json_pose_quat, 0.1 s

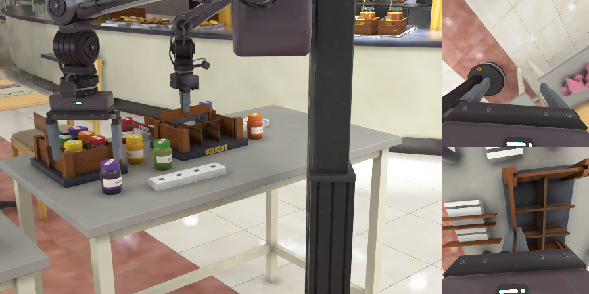R 338 -479 120, 0 0 -100, -67 74 0, 5. L 401 422 244, 0 0 -100, 100 -2 0, 110. Base. Camera 45 1484 586, 8 -95 -29, -100 -8 -2
{"right": {"position": [0.338, -0.479, 0.120], "rotation": [0.001, -0.359, 0.933, -0.001], "gripper": 0.005}, "left": {"position": [0.401, 0.422, 0.244], "rotation": [0.000, -0.714, -0.700, 0.001], "gripper": 0.110}, "base": [0.000, 0.000, 0.000]}

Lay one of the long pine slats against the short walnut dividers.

{"right": {"position": [0.339, -0.480, 0.114], "gripper": 0.000}}
